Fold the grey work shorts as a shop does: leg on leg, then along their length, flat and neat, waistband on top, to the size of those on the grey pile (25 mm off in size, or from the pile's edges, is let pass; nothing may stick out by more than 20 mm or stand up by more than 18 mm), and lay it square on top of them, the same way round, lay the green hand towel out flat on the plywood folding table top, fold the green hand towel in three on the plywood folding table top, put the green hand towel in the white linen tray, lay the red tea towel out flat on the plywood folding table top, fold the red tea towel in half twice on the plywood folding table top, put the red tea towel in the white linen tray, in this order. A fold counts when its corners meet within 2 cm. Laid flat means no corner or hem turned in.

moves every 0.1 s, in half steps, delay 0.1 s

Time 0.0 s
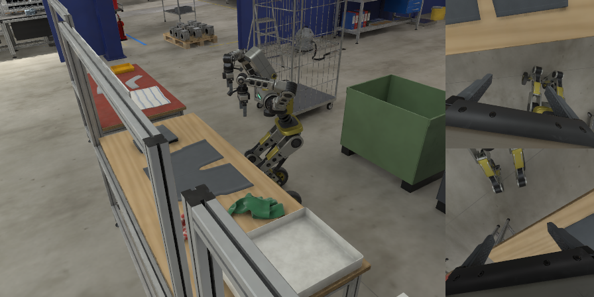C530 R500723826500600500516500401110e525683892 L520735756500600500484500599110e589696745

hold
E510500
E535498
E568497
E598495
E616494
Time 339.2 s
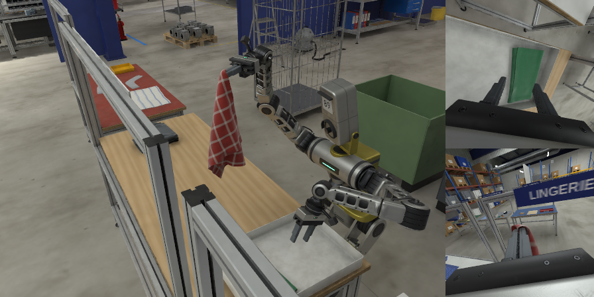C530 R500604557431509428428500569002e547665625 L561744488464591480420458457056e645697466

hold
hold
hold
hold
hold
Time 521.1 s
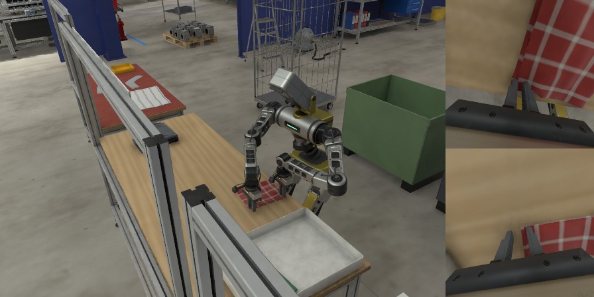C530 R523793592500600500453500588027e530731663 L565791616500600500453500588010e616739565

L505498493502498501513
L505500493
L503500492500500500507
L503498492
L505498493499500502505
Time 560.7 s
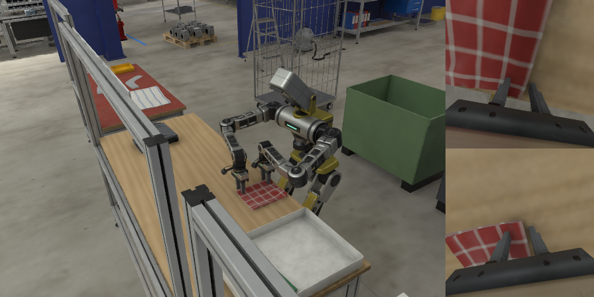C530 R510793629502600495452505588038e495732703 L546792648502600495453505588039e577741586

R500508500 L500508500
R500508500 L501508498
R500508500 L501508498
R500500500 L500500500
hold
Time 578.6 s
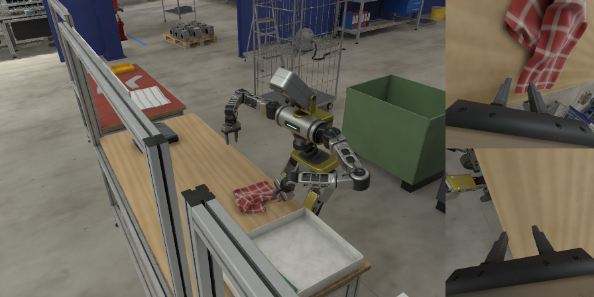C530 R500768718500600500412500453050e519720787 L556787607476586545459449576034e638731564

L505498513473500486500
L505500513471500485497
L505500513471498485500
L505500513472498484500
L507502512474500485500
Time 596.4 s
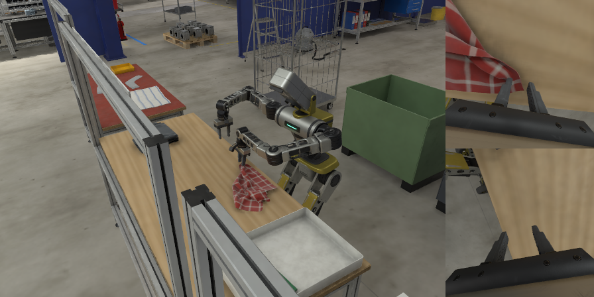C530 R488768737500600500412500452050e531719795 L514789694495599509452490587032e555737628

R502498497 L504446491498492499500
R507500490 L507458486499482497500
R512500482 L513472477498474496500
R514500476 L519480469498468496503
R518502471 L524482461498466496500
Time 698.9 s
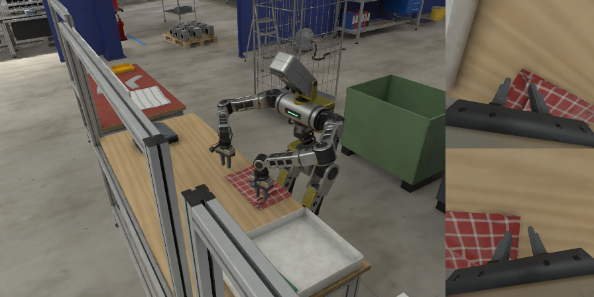C530 R491777668500600500427500569034e493718740 L535777592500600501428500569037e599700568

hold
hold
R510508492500500500494 L507506512500500500494
R519514484500500500487 L513514523500500500486e500498500
R522518481 L515520527
R521520483500500500478 L511518527499500502491
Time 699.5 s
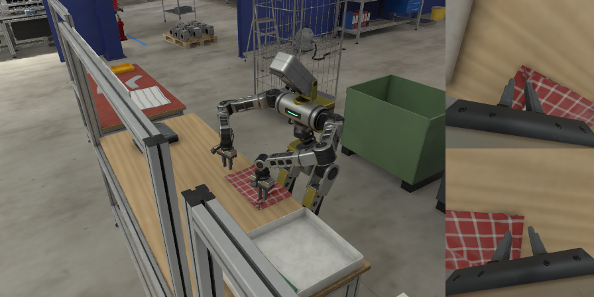C530 R494779665500600500427500569034e493719738 L537779595500600500428500569021e599700568

R520522485 L512522525
R519524486500500500495 L511524522500500500495
R516528491 L510528517
R511532495500500500495 L509532511500500500495
R508532498 L505532506
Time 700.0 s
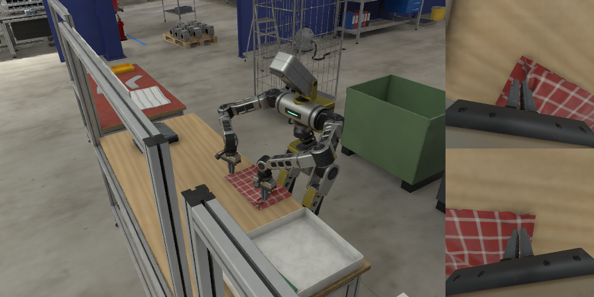C530 R499786662500600500427500569000e493723734 L540786601500600500428500569000e598702568

R506530499 L503530502
R503520499 L502520501
hold
hold
hold
R499500502
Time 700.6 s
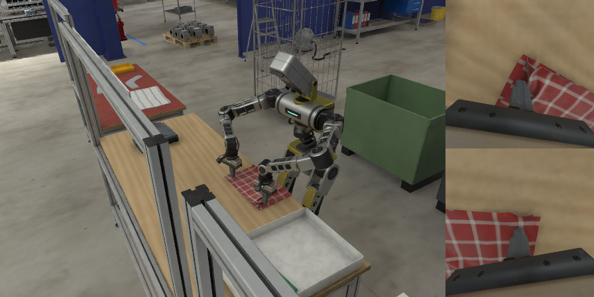C530 R500791662500600500427500569000e494726733 L541791602500600500428500569000e597706569

R499504502 L498504499
R500506500 L498506499
R500508500 L500508500
R500506500 L500508500
R500506500 L500508500
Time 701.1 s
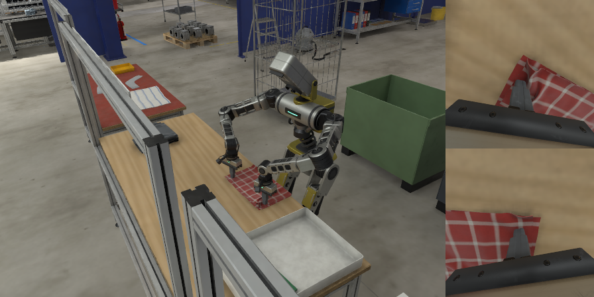C530 R500793662500600500427500569000e494726733 L541793602500600500428500569000e597706569

R500508500 L500506500
R500508500 L500506500
R500508500 L500508500
R500500500 L500500500
hold
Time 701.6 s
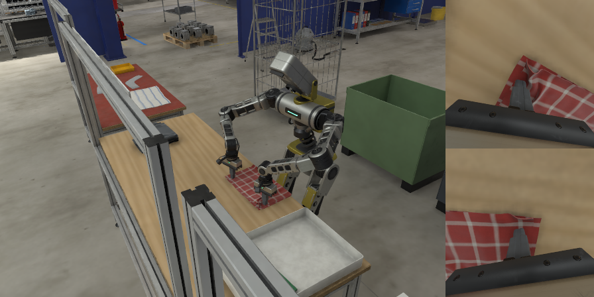C530 R500793662500600500427500569000e494726733 L541793602500600500428500569000e597707569

hold
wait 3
R500502500
R500504500500502500500
R500508500
hold
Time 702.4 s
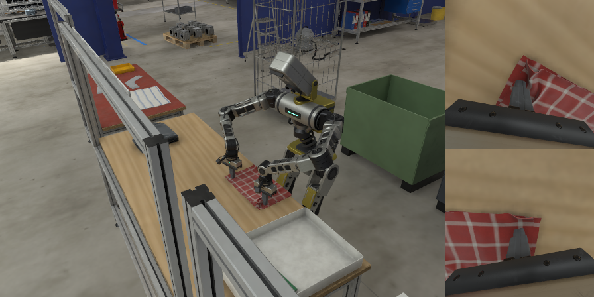C530 R500793662500600500428500569000e494726733 L541793602500600500428500569000e597707569

R500508500
R500510500
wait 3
L500502500
L500504500501500498500
L500506500
L501506498
hold
L502506497
L503506495
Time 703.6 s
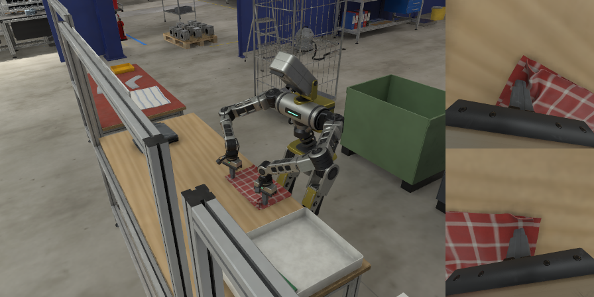C530 R500793662500600500428500569000e494726733 L541793602500600500428500569000e597707569

L503506492
L503506492
L503504492
L504504491
L505506493
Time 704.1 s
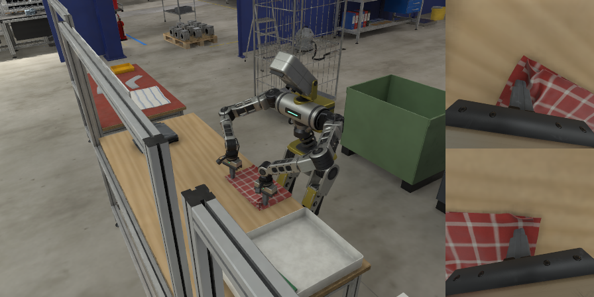C530 R500793662500600500428500569000e494727733 L541793601500600500428500569000e597707569

L505506493
L503506492
hold
hold
hold
L503506495
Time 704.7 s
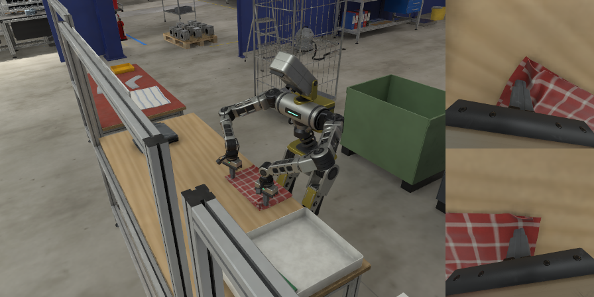C530 R500793662500600500428500569000e494727733 L542793600500600501428500569000e598707568

L505506493498500499500
L505506489
hold
L506506492498498499500
L506506492
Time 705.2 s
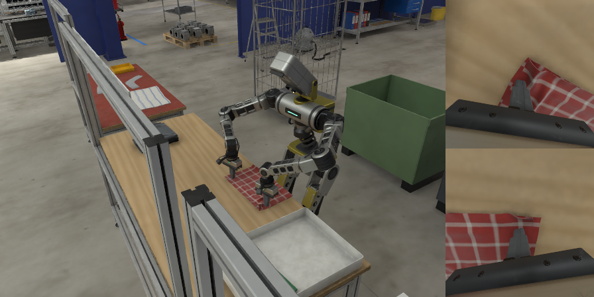C530 R500793662500600500428500569000e494727733 L542793599500600500428500569000e599707568

hold
L503506492
L504506491
L504504491
hold
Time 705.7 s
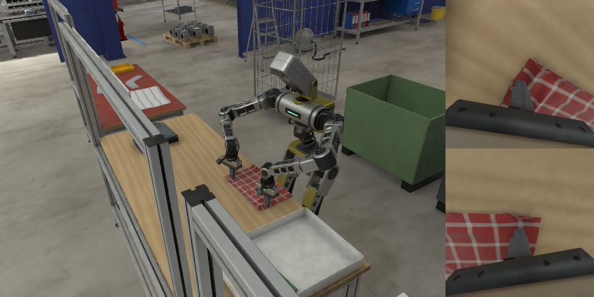C530 R500793662500600500428500569000e494727733 L543793598500600500427500569000e600707568

L502506494
hold
hold
L502506497
L502508497
L502510497
hold
R500508500501500498500 L502512497
R500510500
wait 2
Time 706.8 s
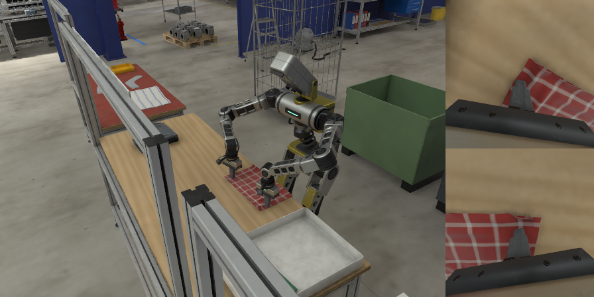C530 R500793662500600500428500570000e494727733 L543793597500600500427500569000e600707568

hold
R500506500
R500504500500498500500
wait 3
R500502500
R499504502 L502510497
R498504503
R498504506
R498504506 L502512497
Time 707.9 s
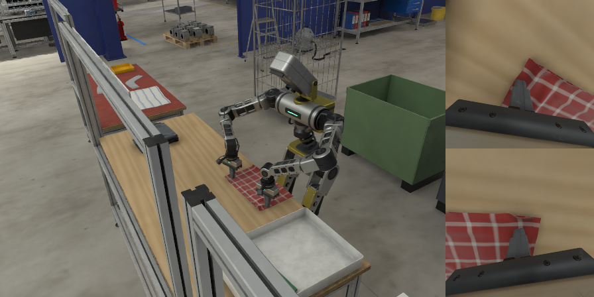C530 R500793662500600500427500569000e494726733 L543793597500600500427500569000e600707568

R498504506
R498506506501500498500
R498506506
R497506508
R499506509
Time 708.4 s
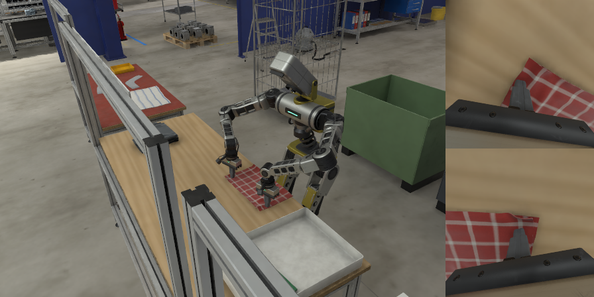C530 R499793663500600499427501569000e494726734 L543793597500600500427500569000e600707568

R499506509
R499506509
R499504509
hold
R498506503
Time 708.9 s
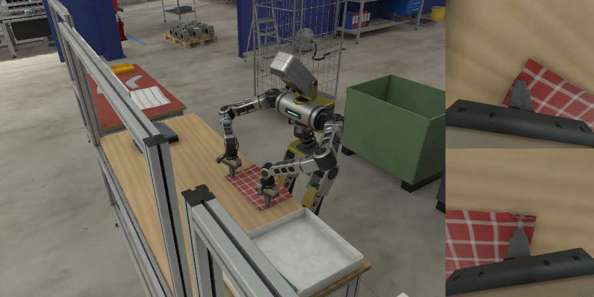C530 R499793665500600499428501569000e495726736 L543793597500600500427500569000e600707568

hold
hold
R498490503502504501510 L501496498501504498510
R498476503502508501500 L502480501501510498500
R493472500502516501500 L500470507500518500500
R490474500502522501505 L503466514500522500507
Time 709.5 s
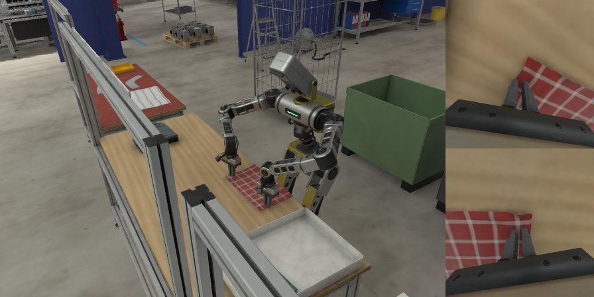C530 R499791665500600500430500571010e494725737 L543792597501600500430500571010e601706567

R486478503500522500500 L504468519500522500500
R482482505500520500505 L504470522500520500505
R481484504500518500500 L506472523500518500500
R482484502500514500504 L506472523500516500504
R482484505500514500500 L507474525500514500500
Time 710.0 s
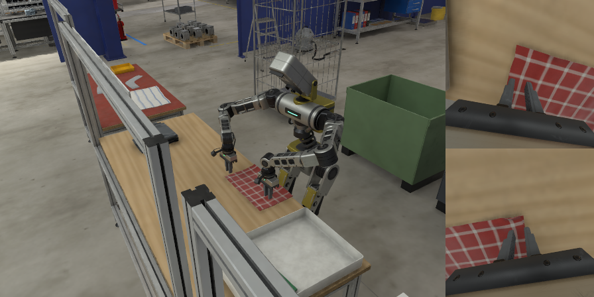C530 R494785666500600501446499584024e494723738 L545782603500600500447500585026e601701567

R481486506500514500500 L506476523500512500500
R488492504 L503486514
L502496504501502498500
L500500500
R500500500500500500500 L498500499500500500500
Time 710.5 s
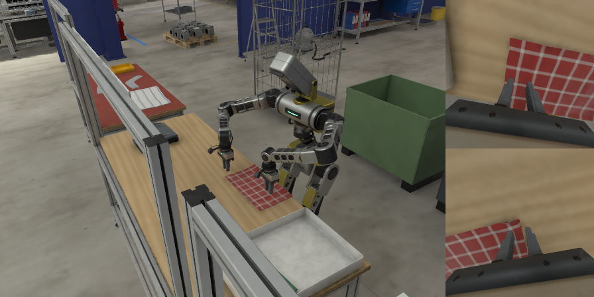C530 R491782667500600501452499588024e493721739 L546778607501600500453500588026e601699567

hold
hold
R501488503493500495500 L502490528
R499476504486498493503 L503478556
R499472509484498491500 L504474566499498502500
R499472509484498491500 L502476564e462484520
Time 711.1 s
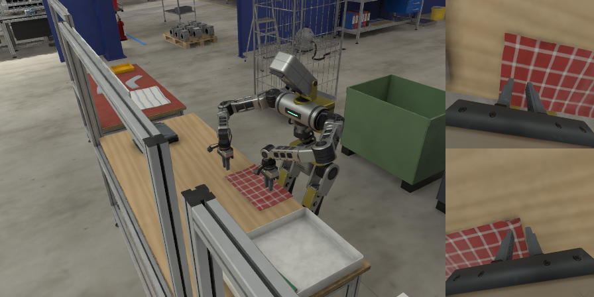C530 R491779667503600495452505588027e494721742 L546775613501600500453500588026e598698569

R500474507485498490500 L499478565500498500500e457484524
R499476509485498490500 L498480567e456488525
R499478509484498491500 L495482567500498500500
R502478508484500491503 L494482566
R500480510486500493500 L494484566
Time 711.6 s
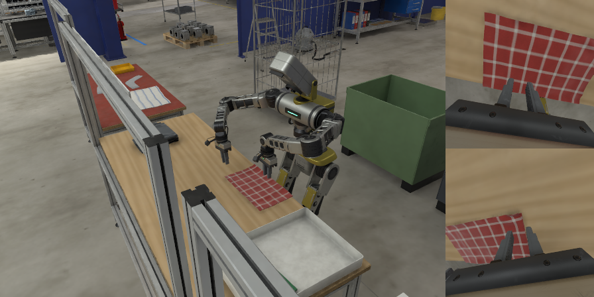C530 R491772670511597481452523584027e496718752 L546769631500600499451501587026e586694575

R500480510486498493500 L491486566502498501503
R499482509484498491500 L488488567
R498484511484500489500 L488488567
R499484512484500489500 L486490566
R502486511484500491503 L484492566
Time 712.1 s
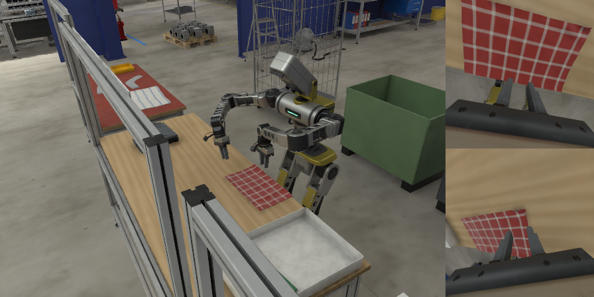C530 R491767673520592466454539580030e499716761 L543765650500600499450500587029e573693587

R502486511484500491500 L484492566
R502488511485500490500 L482492568
R499488512485500490500 L481492567e465492561
R499490512485500490500 L479494566e470494557
R502490511484500491500 L478494565
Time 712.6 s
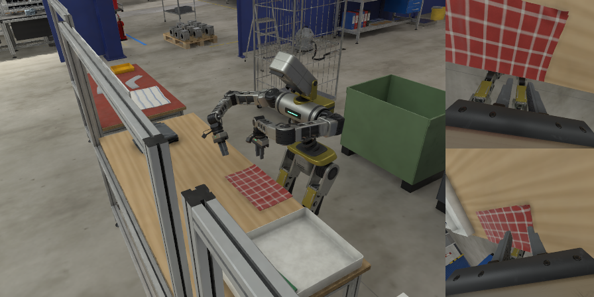C530 R491763675527585454457553573033e503715768 L539763667500600500450500587029e562693602

R502492511486500493503 L478496565
R502492511486500493500 L478496565
R499494512487500491500 L479498559
R499496509492500494500 L487498537
hold
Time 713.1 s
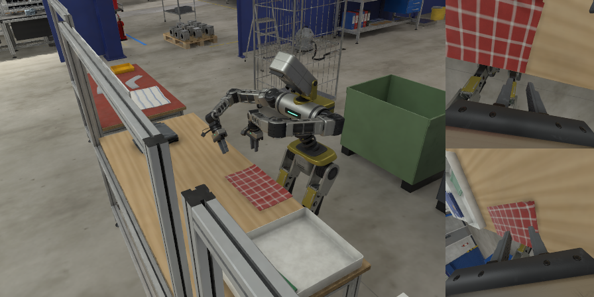C530 R491761679534574442463567564036e507714774 L532762686500600499450500587029e555694619

hold
hold
L500502500
R500508500e500506500 L500510500e500508500
R501524498e500520500 L500524500e500524500
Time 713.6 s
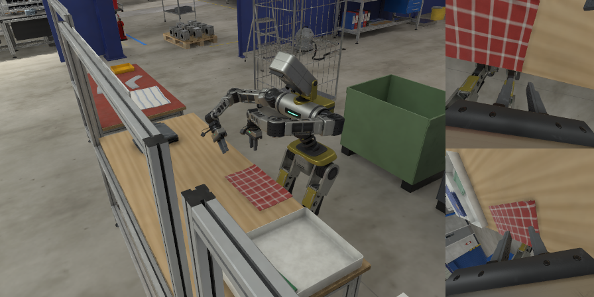C530 R491760679535573441463568563036e507714775 L532762688500600500450500587029e555694621

R500538500e500534500 L500538500e500536500
R500548500e500542500 L500548500e500542500
R500548500e500542500 L500546500e500544500
R500544500e500542500 L500542500e500542500
R500542500e500542500 L500542500e500542500
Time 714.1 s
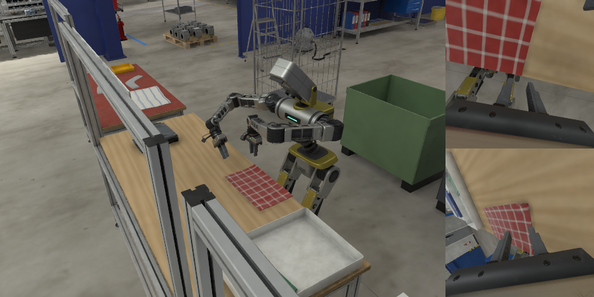C530 R492771679535573441463568563036e507723774 L532772688500600500450500587029e555704621

R500540500e500542500 L500542500e500542500
R500540500e500540500 L500540500e500542500
R500540500e500540500 L500538500e500540500
R500534500e500538500 L500534500e501536498
R500522500e501532503 L500524500e501530498
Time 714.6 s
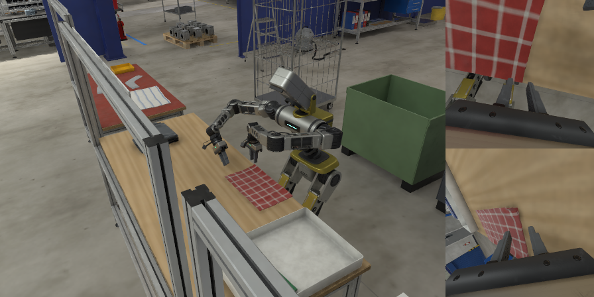C530 R491783679535573441463568563036e507734774 L532784688500600500450500587029e555715621

R500508500
hold
hold
hold
hold
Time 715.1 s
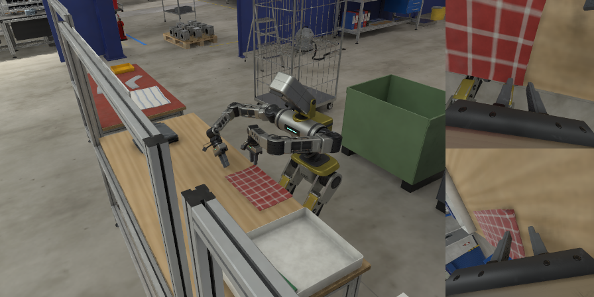C530 R492785679535573441463568563036e507738775 L532787688500600500450500587029e555719621

L500510500500498500500
L498518499
L499520497
L499518497501500498500
L500512500
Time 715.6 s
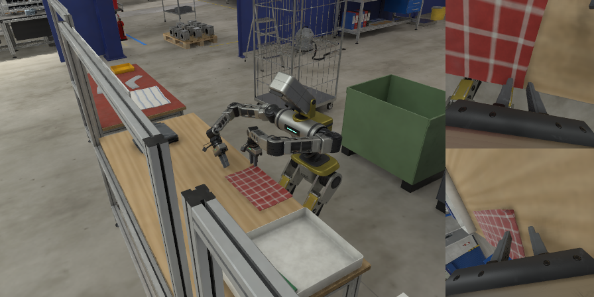C530 R491785679535573441463568563036e507738775 L531789688500600500449500586029e555720621

hold
hold
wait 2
L498504499
L498508499
L500508500
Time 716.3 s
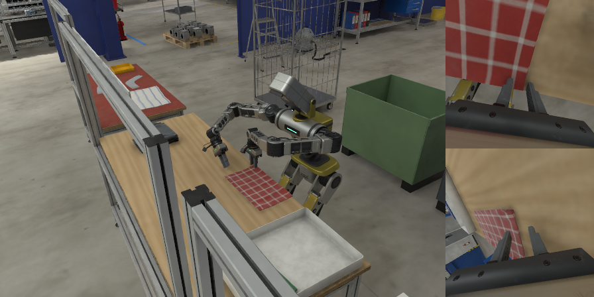C530 R492785679535573441463568563036e507738774 L531791687500600500449500586029e555722621

L500508500499500502500
L500508500
L500508500
L500508500
L500508500
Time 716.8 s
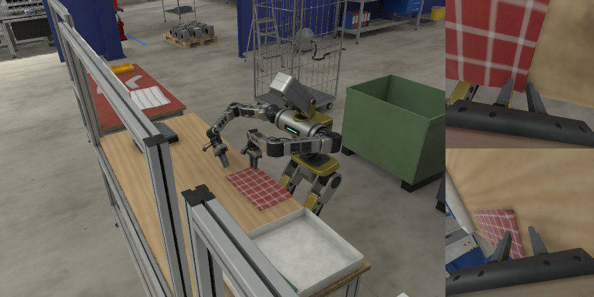C530 R492785679535573441463568563036e507738774 L531793687500600500449500586029e555722621

L500500500
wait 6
L500502500
L500504500
L500506500
L500506500500500500497
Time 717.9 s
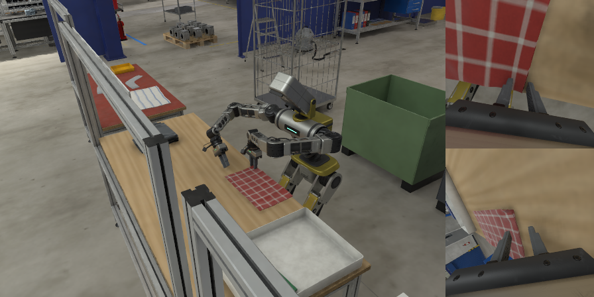C530 R492785679535573441463568563036e507738774 L531793687500600500449500586029e555722621

hold
L500506500500500500495
hold
L500504500500500500493
hold
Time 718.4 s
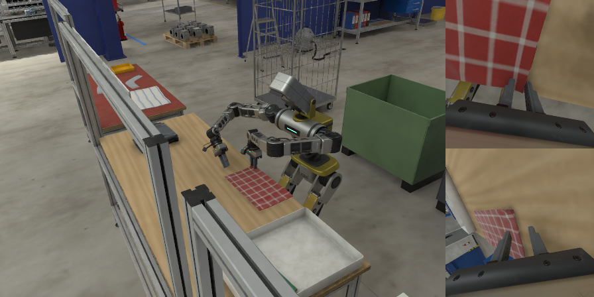C530 R492785679535573441463568563036e507738774 L531794687500600499449501586022e555722621

L501506498500500500495
hold
L501506498500500500495
hold
L502506497501500498495
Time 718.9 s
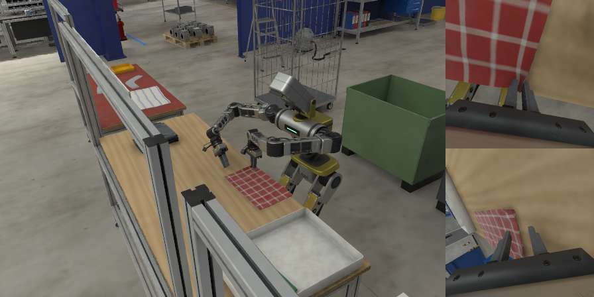C530 R492785679535573441463568563036e507738775 L531793687499600500449500586010e555722621

L502506497501500498495
hold
L502508497498500499500
hold
hold
L501506498
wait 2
L501496496
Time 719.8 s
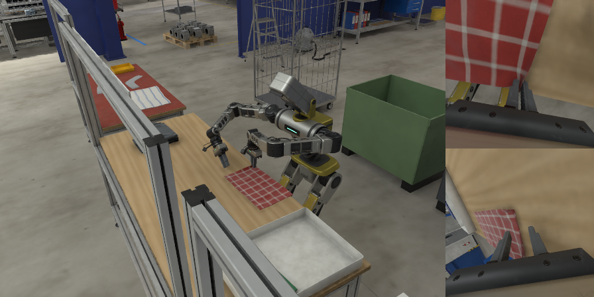C530 R492785679535573441463568563036e507738774 L531793687500600500449500586006e555722621

L502486494
L500480493
L499474494
L499472497
L501474496
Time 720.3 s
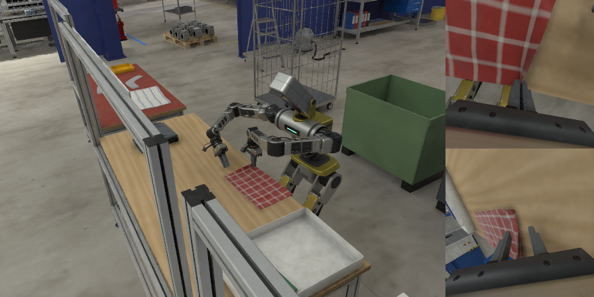C530 R492785679535573441463568563036e507738774 L531788686500600500449500586003e555720619

L499476494
L498474496
L499474497
L501476496
L499486497
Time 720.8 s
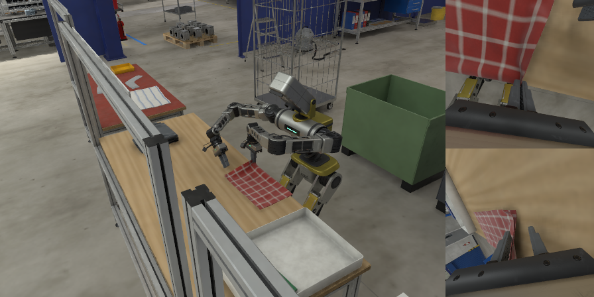C530 R491785679535573441463568563036e507738774 L531781685500600500449500586003e556716618

hold
hold
hold
R508502498 L500496500
R517506497 L500492500
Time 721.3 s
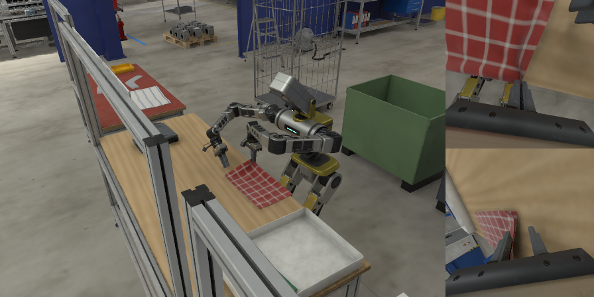C530 R492785679535573441463568563036e507738775 L531779685500600500449500586003e556715618

R519508496 L499492497
R519508496 L499492497
R519508494 L498490499
R520506492 L500490500
R517506490 L500492500
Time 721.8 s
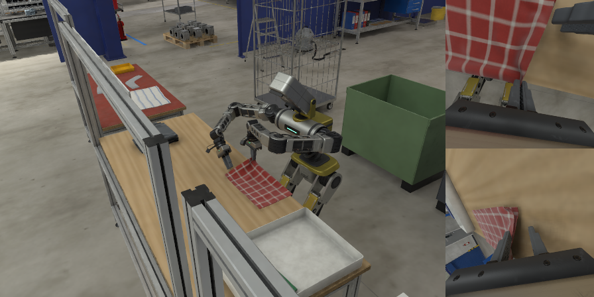C530 R497787678535573441463568563036e508738775 L531777684500600500449500586003e557714617

R516506487 L498492499
R513504485 L498494499
R510502482 L500496500
R508500481 L500498500
R507500478
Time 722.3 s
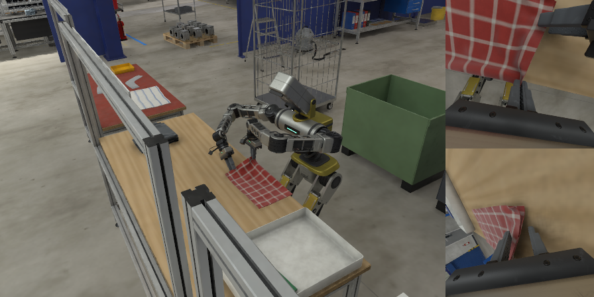C530 R501788674535573441463568563036e507740774 L531775684500600500449500586003e557713617

R505500479
R505502479
R502502480
R500500478
R499500480
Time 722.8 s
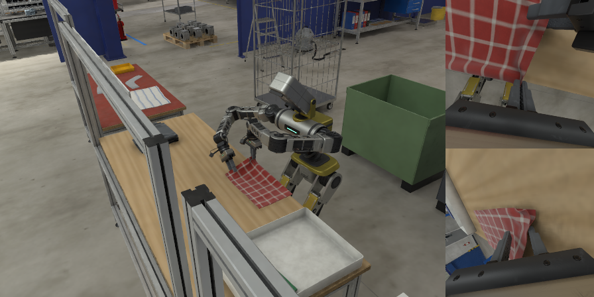C530 R502789668535573441463568563036e504742769 L531775684500600500449500586003e557713617

R498500482
R498500489
hold
hold
hold
R497498508 L500498500
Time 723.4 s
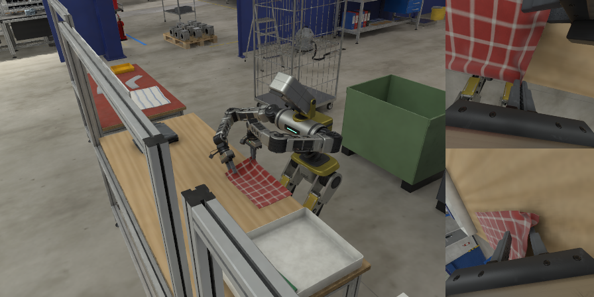C530 R502789665535573441463568563036e502744766 L531775684500600500449500586003e557713617

R494498515
R494500520 L500496500
R494500520 L498494499502502501500
R495500518499500502500 L498490496
R495500514 L498486496500500500500
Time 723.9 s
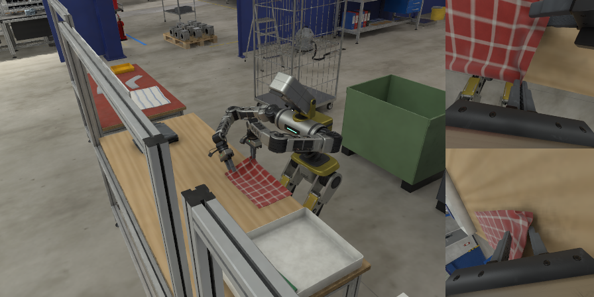C530 R500788669534573441463568563036e504742769 L531774684500600500450499587003e557713617

R496500509 L498484496
L496482495
L497480493
L497482493
L498490496
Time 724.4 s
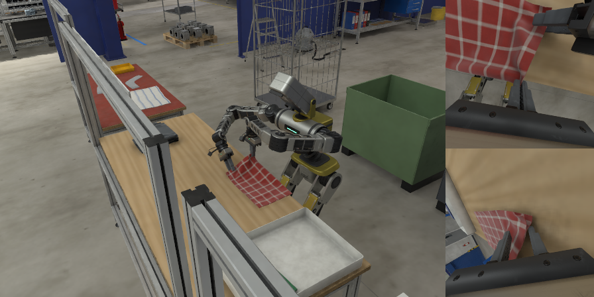C530 R500788671534573441463568563036e505741771 L530769682500600500450500586003e558711616

hold
hold
R503500502503502492500
R505500503507504486500
R505500503509506484500
